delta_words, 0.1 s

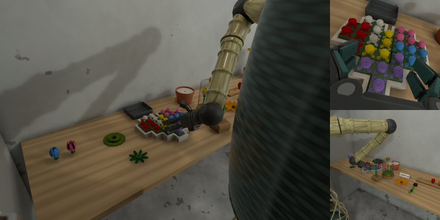R 64 491 760, -50 58 64, 80 1 61, 106. Base. Camera 555, 2 49 87, 100 -3 0

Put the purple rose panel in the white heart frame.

R up 6 near 1 B500500500
